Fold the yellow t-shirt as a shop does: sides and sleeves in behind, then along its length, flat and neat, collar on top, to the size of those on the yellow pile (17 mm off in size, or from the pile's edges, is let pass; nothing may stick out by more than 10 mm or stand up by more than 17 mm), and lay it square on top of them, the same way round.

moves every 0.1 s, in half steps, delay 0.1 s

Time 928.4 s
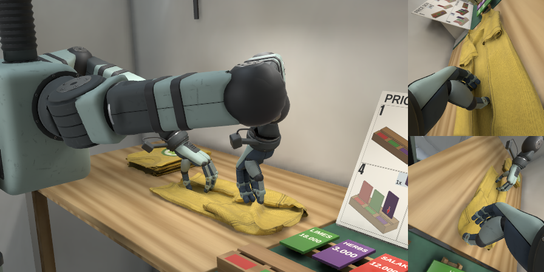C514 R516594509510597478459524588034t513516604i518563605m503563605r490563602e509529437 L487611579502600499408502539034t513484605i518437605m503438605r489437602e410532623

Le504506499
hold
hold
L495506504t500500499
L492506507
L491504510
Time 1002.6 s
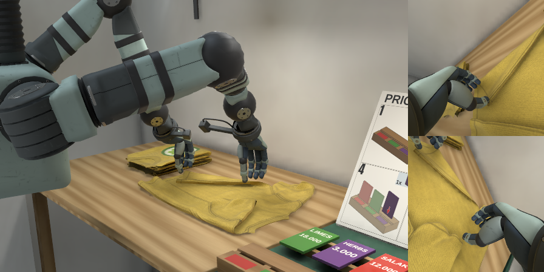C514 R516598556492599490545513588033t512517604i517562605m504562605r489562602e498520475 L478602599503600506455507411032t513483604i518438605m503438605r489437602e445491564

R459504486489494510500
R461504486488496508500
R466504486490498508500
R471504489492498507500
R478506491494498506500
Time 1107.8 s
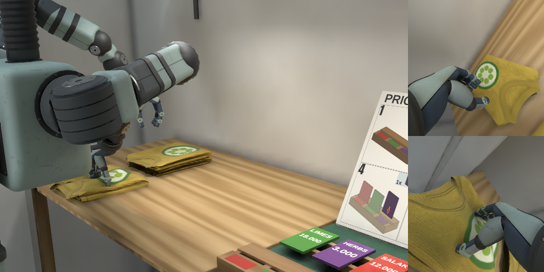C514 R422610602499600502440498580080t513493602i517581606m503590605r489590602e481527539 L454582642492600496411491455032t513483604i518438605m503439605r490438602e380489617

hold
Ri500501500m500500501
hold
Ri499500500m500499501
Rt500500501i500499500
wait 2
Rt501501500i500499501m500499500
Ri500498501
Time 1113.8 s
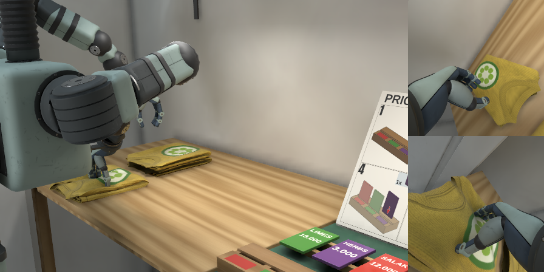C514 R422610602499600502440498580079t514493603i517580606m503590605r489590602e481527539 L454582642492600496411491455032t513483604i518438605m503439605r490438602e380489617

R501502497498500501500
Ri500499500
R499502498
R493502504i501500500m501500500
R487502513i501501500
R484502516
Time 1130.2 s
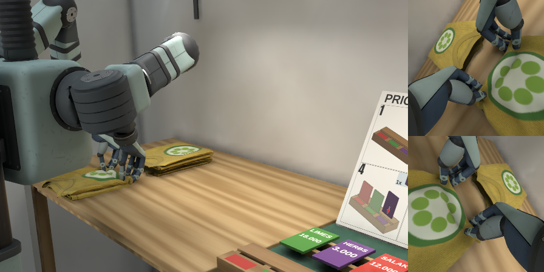C514 R439611608475596485552526581004t514527606i518545606m504543607r489539603e481524559 L422611631480596479410474465001t514470604i518456606m502457606r489461603e405496608

Lm503513493
hold
Lt504462477i497526486
hold
Lm502514492
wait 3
R501500497 L497498499
R501496497 L497494499
R503494497 L498492501
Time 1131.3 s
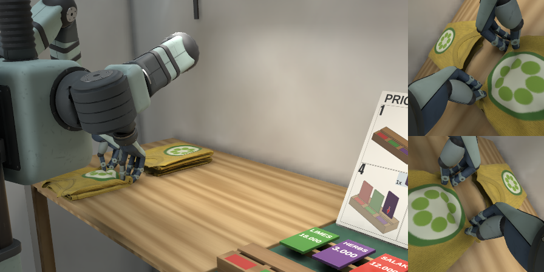C514 R439610608475596485552526581003t514528606i518545606m503543606r489540603e481524559 L422611631480596479410474465001t514470604i518456606m504457606r489461602e405496608

R503492497497500499500 L498490501
R501490497 L498488501501500502500
R501488497500500500500 L500486500
R503486495 L500484500
R503486497498500501500 L500484500
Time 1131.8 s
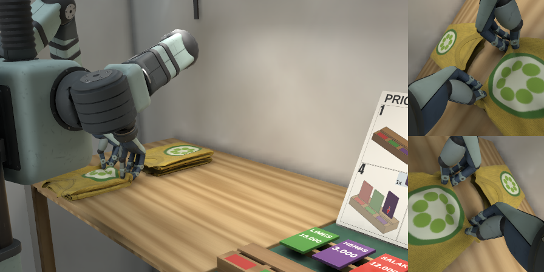C514 R439608608475596484552527581003t514528606i518544606m503543606r489540603e481522559 L422608632480596479410473466001t514470604i518456606m504457606r489461602e405494606

R504484499 L501484502501500502500
R504484499 L501484502
R506482498 L503480503501500502500
R506480498498500501500 L503478503
R506478500 L506478504501500502500
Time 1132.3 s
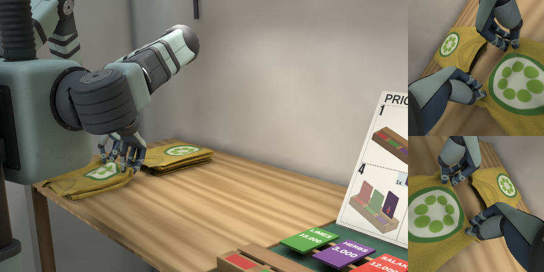C514 R440604609475595483552528581003t514528606i518544606m503543606r489540603e482519558 L423604632479595479410472466001t514470604i518456606m504457606r489461602e404492604

R509478501 L506478504
R511478502 L506478506
R511480502i497475487 L508476506501498502500
R512480504498500501500e511498494 L509476508
R514480504 L511478507
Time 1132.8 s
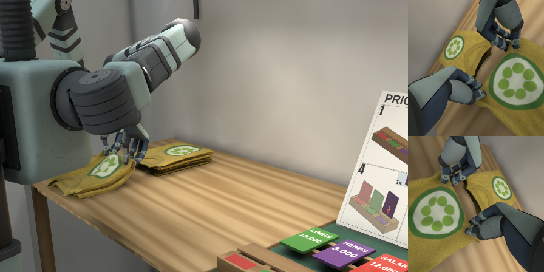C514 R442599610474595482552529580003t514528606i518545606m503543606r489540603e483516557 L425599633478595478411471465001t514470604i518456606m504457606r489461602e404489601

R515480506500500500500m501485491 L513480508
R517480507i497475486 L514480510500500500500
R520480510 L515480514
R520482510 L517480513
R523484511 L520480514
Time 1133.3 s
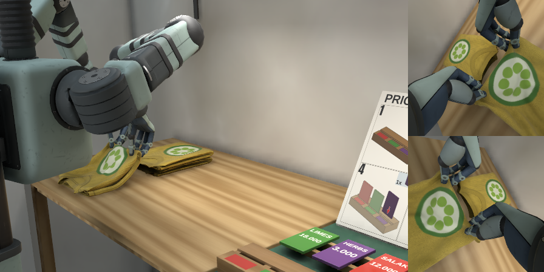C514 R447594613474595482552529580003t514528606i518544606m504543606r489540603e484514555 L429594636478595478411471466001t514470604i518456606m504457606r489461602e404487600

R525484513 L522480514
R525484511 L520484516
R523486511 L520486516
R523488513 L520486516
R525488513 L520486514
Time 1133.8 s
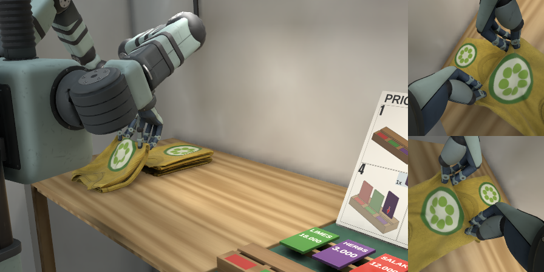C514 R452590617474595482552530580003t514528606i518544606m504543606r489540603e485513554 L435590640477595478411471466001t514470604i518456606m504457606r489461602e404487600

R525488513 L522488516
R525490513502500499500 L522488516
R526490514 L521490518502500499500
R526492514 L521490518
R525492513501500497500 L523490518
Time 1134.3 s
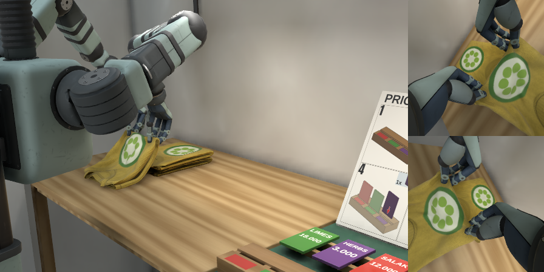C514 R459588621474595483552529581003t514528606i518544606m504543606r489540603e486512553 L441588645478595478411471466001t514470604i518456606m504457606r489461602e404489602

R523494513 L522492516501498497500
R523494513 L520494514
R523496511502500499500 L518494515
R521498512 L518496515502500499500
R520498510 L517496513
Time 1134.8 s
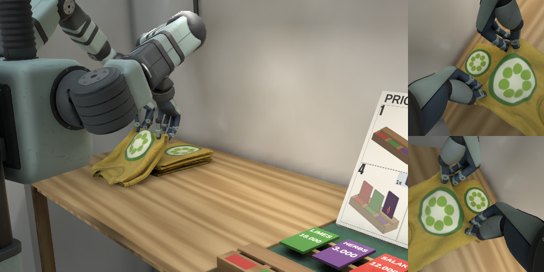C514 R465587626474595484552528581003t514528606i518544606m504543606r489540603e486512553 L447587649479595478410472465001t514470604i518456606m504457606r489461602e405492604

R520498510 L517498513
R520498510501500497500 L515496514
R518500509 L515498512
R515500508 L512498511501500497500
R515500508 L512498511
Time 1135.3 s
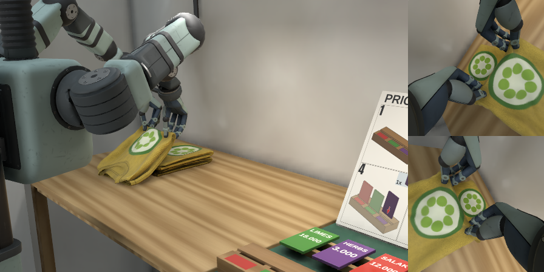C514 R469587629475596484552527581003t514528606i518544606m504543606r489540603e485513554 L452587653479595479410473466001t514470604i518456606m504457606r489461602e406495607

R515500506 L512498511
R514502504502502499500 L511500509
R514502504 L509498508
R512500504 L509498508
R510500503 L506500506
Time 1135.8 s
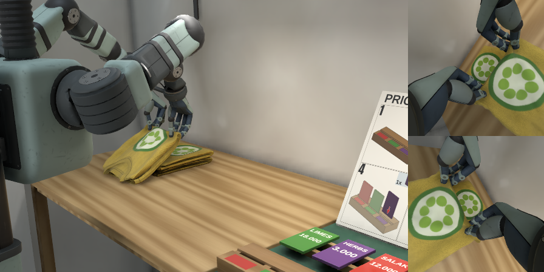C514 R473587632475596485553527581003t514528606i518544606m504543606r489540603e484514555 L455587655480596479410474466001t514470604i518456606m504457606r489461602e406498609

R507500502
hold
R503498497501500497500 L500496500
R503498495
hold
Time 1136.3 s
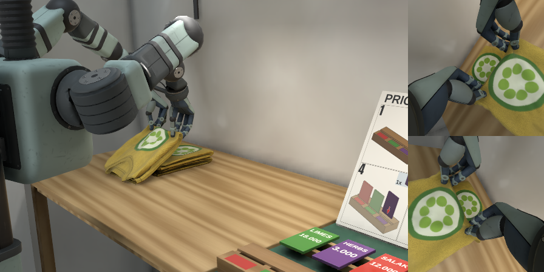C514 R474587633476596485552526581003t514528606i518544606m504543606r489540603e484515555 L456588656480596479410474466001t514470604i518456606m504457606r489461602e407499610

R501498497500500500500
hold
hold
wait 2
R503498497 L500498500
R506498500 L503498503501500497500
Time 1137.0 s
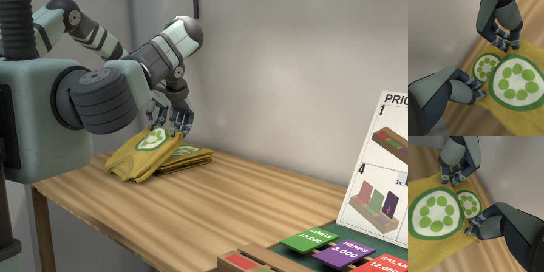C514 R474587633476596485552526581003t514528606i518544606m504543606r489540603e484515555 L456588656480596479410474466001t514470604i518456606m504457606r489461602e407500610

R509500501 L506498504
R511500501 L508498504
R511498501501500497500 L508498504
R511498502 L508498506
R512498504502500499500 L508498506501500497500
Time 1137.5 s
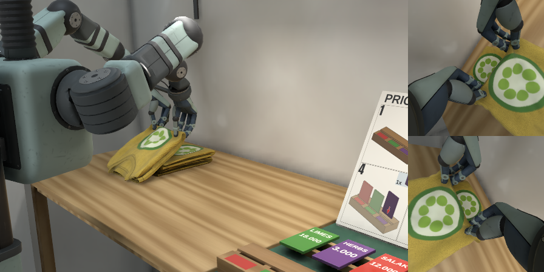C514 R476587634476596485552525581003t514528606i518544606m504543606r489540603e484515556 L458588658481596479410475466001t514470604i518456606m504457606r489461602e407501611

R512500504502500499500 L508498506
R511500502 L510498505
R511500502502500499500 L510498505502498499500
R511500502 L510498505
R513500502501500497500 L510498505
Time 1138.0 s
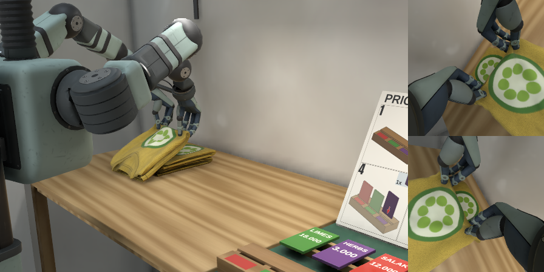C514 R479588636477596487552524582003t514528606i518544606m504543606r489540603e483516556 L461588659482596480409476465001t514470604i518456606m504457606r489461602e407503612

R511500502 L508498506501500497500
R510500503 L506498504
R507498502502500499500 L505498503
R506498500 L505498503
hold
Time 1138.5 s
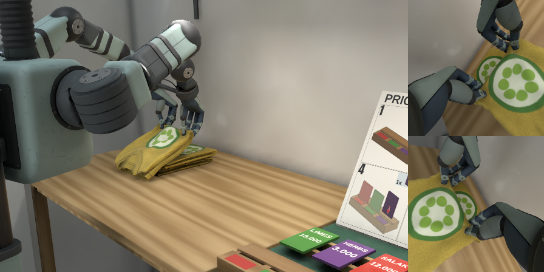C514 R482588638478597488552523582003t514528606i518544606m504543607r489540603e483517557 L464588661484597480409477465001t514470604i518456606m504457606r489461602e408506613

hold
hold
hold
R500496494e503510501 L497496497
R497494492 L494494496
R497492491 L494492494
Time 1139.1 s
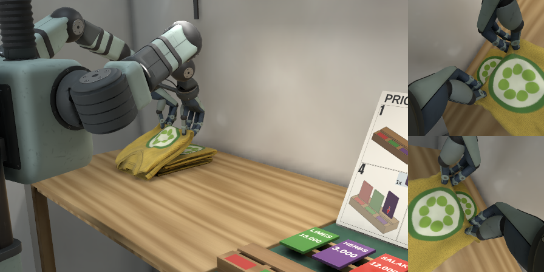C514 R482587638477597488552523582003t514528606i518544606m504543607r489540603e483517557 L464588661484597480409477465001t514470604i518456606m504457606r489461602e408506614

R495490491 L492490494
R493490492 L491488492
R493490492 L491488492
R493488492 L491488492
R492488490 L491486492
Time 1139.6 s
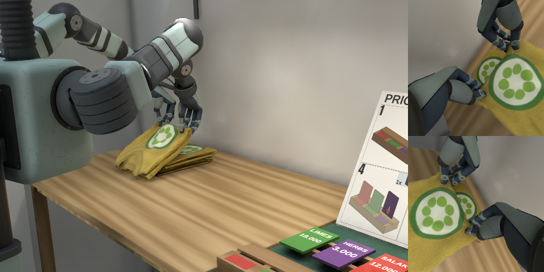C514 R480585636478597488552523582003t514528606i518544606m504543607r489540603e484516556 L462586660484597480409478465001t514470604i518456606m504457606r489461602e407503612

R494488489 L491486492
R494486489 L491486492
R492484490 L491484492
R492484490 L489484491
R490484491 L489484491
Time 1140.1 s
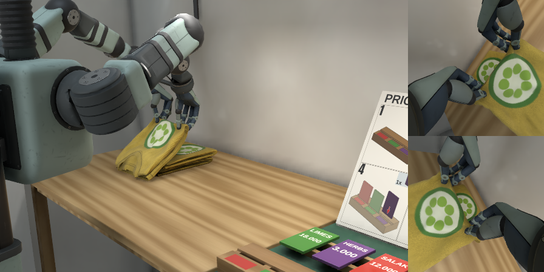C514 R478582635478597488553523582003t514528606i518544606m504543607r489540603e484513555 L460582658484597480409478465001t514470604i518456606m504457606r489461602e406500611

R490484489 L489482491
R492484488 L489482491
R494484489 L491482492
R496484493 L494484494
R498484494 L497482497
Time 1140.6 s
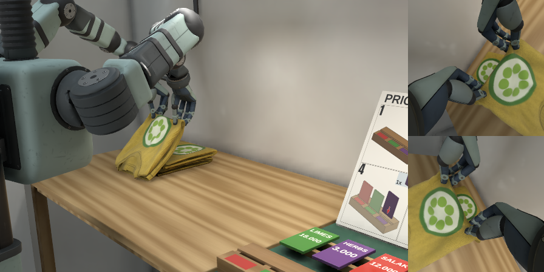C514 R476578633478597488553523582003t514528606i518544606m504543607r489540603e484511553 L458578656484597480409478465001t514470604i518456606m504457606r489461602e404495608

R499482496 L497482499
R501484497 L497484499
R501486497 L500484500
R503486497 L503484501
R504486499 L503484501
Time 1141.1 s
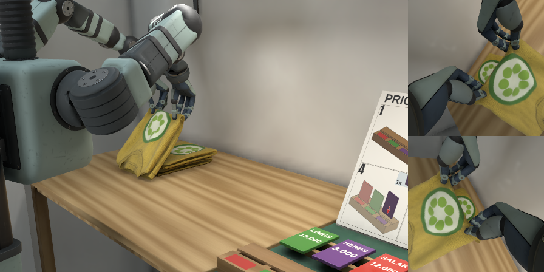C514 R476574633477597488553523582003t514528606i518544606m504543607r489540603e483509553 L458574657484597480409478465001t514470604i518456606m504457606r489461602e403494607

R504486501 L503486501
R506486500 L503486503
R506486500 L503486503
R506488500 L505486503
R507490502 L505488503
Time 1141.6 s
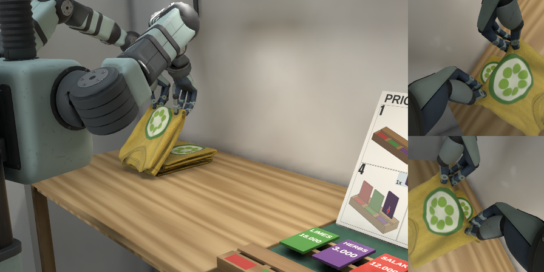C514 R477571634477597488553523582003t514528606i518544606m504543607r489540603e482507553 L459571658484597480409477465001t514470604i518456606m504457606r489461602e403494608

R509490501 L506490504
R509490501 L506490504
R507492502 L505492503
R507494502 L503492503
L501494502
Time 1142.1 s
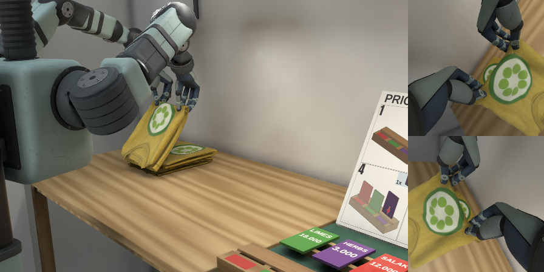C514 R479569636477597488553523582003t514528606i518544606m504543607r489540603e480507554 L461569659484597480409477465001t514470604i518456606m504457606r489461602e403495609

hold
R501498496
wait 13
R503498497 L500496500
R506498498 L503496501
R506498500 L505498503502500499500
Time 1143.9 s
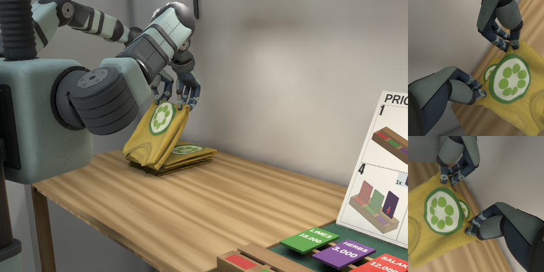C514 R480569636478597488553523582003t514528606i518544606m504543607r489540603e480507554 L462569660484597480409477465001t514470604i518456606m504457606r489461602e403496610

R507500502502500499500 L508498504501500497500
R510500503 L508498504
R511498502501500497500 L508498504
R509498501501500497500 L508498504
R509498501 L508496506501500497500
